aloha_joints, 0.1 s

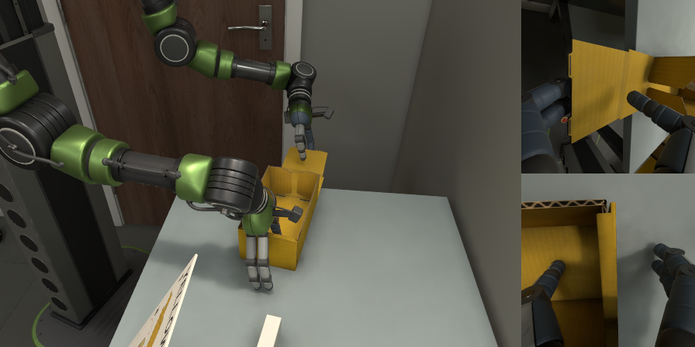R joints -10 16 72 38 -79 81, 590 -68 841, 22 -1 -98, 18 -98 5, 115, tips 0 -67 146, 12 65 147, -12 66 147. L joints 30 11 65 74 -96 61, 538 266 844, 34 -51 -79, 12 -81 57, 44, tips 0 31 129, 12 -31 131, -12 -30 131. Torso joints 719. Base. Camera 818 -578 1476, -35 72 -61, 90 43 -1
[0.525, 0.195, 1.126, 1.295, -1.669, 1.066, 0.35, 0.000, 0.031, 0.129, 0.012, -0.031, 0.131, -0.012, -0.030, 0.131, -0.179, 0.283, 1.254, 0.663, -1.382, 1.406, 0.91, 0.000, -0.067, 0.146, 0.012, 0.065, 0.147, -0.012, 0.066, 0.147, 0.719, 0.000, 0.000, 0.000]

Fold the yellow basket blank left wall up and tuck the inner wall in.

[0.479, 0.145, 1.298, 1.316, -1.652, 1.198, 0.35, 0.000, 0.031, 0.129, 0.012, -0.030, 0.131, -0.012, -0.030, 0.131, -0.210, 0.286, 1.217, 0.589, -1.337, 1.432, 0.79, 0.000, -0.060, 0.147, 0.012, 0.066, 0.147, -0.012, 0.066, 0.147, 0.718, 0.000, 0.000, 0.000]
